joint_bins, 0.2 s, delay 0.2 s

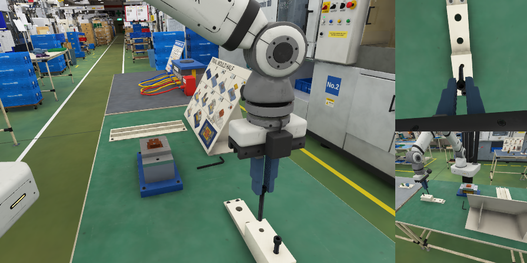R joints -4 42 80 0 58 -103, 692 38 145, 1 0 -100, 96 29 0, 12. Torso joints 512. Base. Camera 598 -315 405, -4 91 -40, 100 2 -4

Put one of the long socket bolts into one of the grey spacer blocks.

115 115 144 128 126 141 0 128 128 128 128
